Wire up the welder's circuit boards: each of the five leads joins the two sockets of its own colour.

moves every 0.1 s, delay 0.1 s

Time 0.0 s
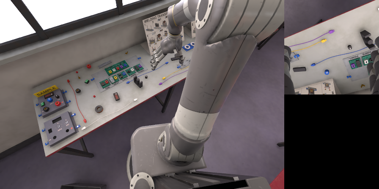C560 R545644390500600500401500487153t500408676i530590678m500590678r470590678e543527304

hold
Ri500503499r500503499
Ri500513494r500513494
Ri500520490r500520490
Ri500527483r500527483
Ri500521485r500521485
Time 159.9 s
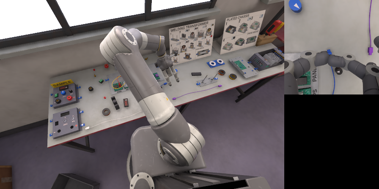C560 R556689402541591493528480406000t500484661i530587679m500503654r470587679e486572334

R490516489508493491500t500493498i500526487m500517505r500526487
R490516489509492489500t500491499i500527485m500519506r500530482
R493516491510491489500t500492500i500521486m500514504r500519487
R494515492510491489500i500514490r500512490
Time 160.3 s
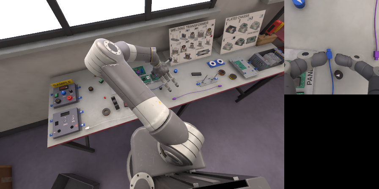C560 R553696398553584511537488408019t500477659i530617663m500520660r470619662e472579324

R495516493510491489500t500499499m500502500
R495519494510491489500m500499500
R497518495508494492500m500499500
R498515497504497496500
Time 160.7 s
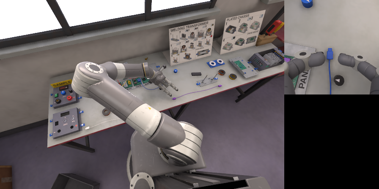C560 R551703396563572529546495412021t500476658i530624657m500521660r470624657e459593314

R500510499
hold
R500501500500500500500
hold
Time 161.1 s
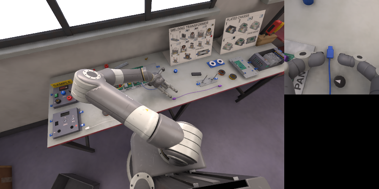C560 R551706395563571530547495412021t500476658i530625657m500521660r470624657e458596313

Rt500502500m500498500
R501503500t500503499i500499501m500496498r500499501
R502508501t500501500i500500499m500499500r500500501
R503511502t500503499i500498501m500495498r500499502
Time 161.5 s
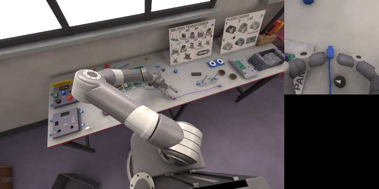C560 R551707396563571530547495412017t500478657i530624658m500518659r470625657e458598314

R503511501t500500501i500501499m500501501r500501500
R502508500t500503499i500500501m500496499r500499501
R501506500t500501500i500501499m500502501r500502498
R500505500
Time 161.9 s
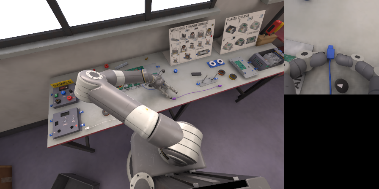C560 R552711396564571529547494412013t500480657i530624657m500516659r470627655e458601316

Rt500499500r500501499
hold
hold
Rt500505500m500496500r500497503
R501502499
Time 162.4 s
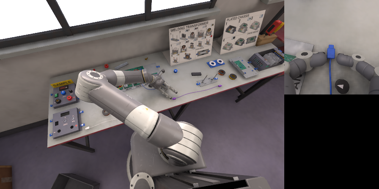C560 R552711396564571529547493412015t500480657i530624657m500518660r470628654e458601316

Rm500496500
Rt500504500m500496500
R500502500t500499500m500499500
Rt500501498i500499502m500495497r500496504
Rt500502498i500498502m500494497r500494505
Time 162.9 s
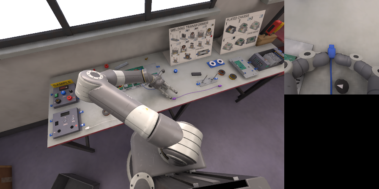C560 R552711396564571529547493412008t500483658i530625657m500515660r470627654e458601316

Ri500495504m500495498r500494506
Rt500503499i500493505m500495498r500493506
Rt500504498i500495504m500494497
R500501500i500497503m500493497
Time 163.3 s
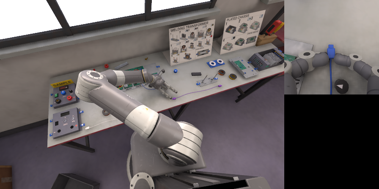C560 R552711396564572528547493412008t500483657i530618662m500514660r470627655e458601316

R500493501t500505498i500497503r500493506
R499483502502500502500i500496503m500492496r500493506
R498473502499501506500t500506497i500496503m500491495r500493506
R496467503496501512500t500507497i500496503m500490495r500493506e526442510
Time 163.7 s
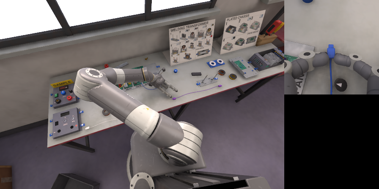C560 R552704396561574528547495412008t500483658i530614665m500514660r470620661e461592317

R495469503494502515500t500507496i500496503m500489494r500492506e537436513
R493473503493502516500t500508496i500496502m500488494e542441513
R491476504493502516500m500487493e544449512
R489479504492502517500t500509495r500497502e543458510
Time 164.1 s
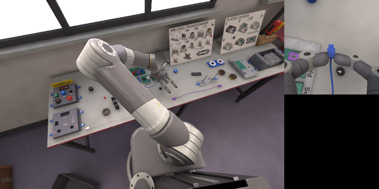C560 R548693397543589519546497411008t500483658i530609668m500514660r470612667e478567322

R488481504492502517500m500486492r500497502e541466510
R486484504493502517500i500499501m500485492r500497502e539473510
R484487504493502517500e537479511
R483490503492502516500t500510494i500498502m500484491r500498501e535486512
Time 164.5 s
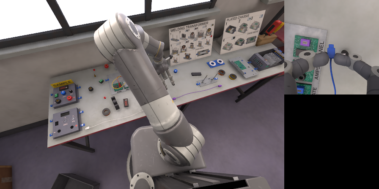C560 R541686399519598508543498410008t500483658i530609669m500514660r470609669e494554326

R483492504492502516500t500511494m500483490r500497501e533491513
R483494504492502517500e531495515
R482496503492502518500t500512493i500498501m500482489r500498501e529499516
R482497504493502518500
